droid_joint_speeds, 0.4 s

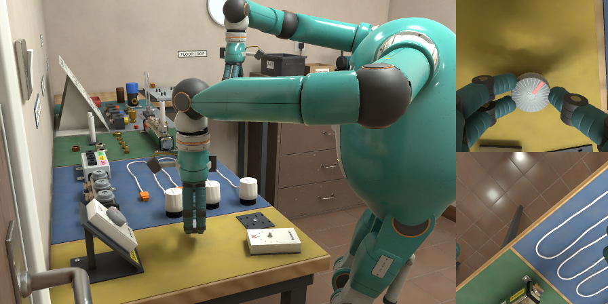R joints 104 27 -69 82 99 -97 -13, 437 43 203, 0 0 -100, 0 100 0, 126, tips 0 -75 146, 12 74 147, -12 74 147. L joints 23 86 -19 92 -93 85 -58, 379 537 41, 0 0 -100, 38 -93 0, 27, tips 0 23 145, 12 -21 146, -12 -21 146. Torso joints 487. Camera 125 1182 399, 27 -91 -30, -96 -28 1

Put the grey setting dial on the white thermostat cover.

[0.00, 0.00, 0.00, 0.00, 0.00, 0.00, 0.00, 0.00, 0.000, 0.000, 0.000, 0.000, 0.000, 0.000, 0.000, 0.000, 0.000, -0.57, 0.44, 0.32, 0.34, 0.36, -0.26, 0.44, 0.90, 0.000, 0.000, 0.000, 0.000, 0.000, 0.000, 0.000, 0.000, 0.000, 0.000]
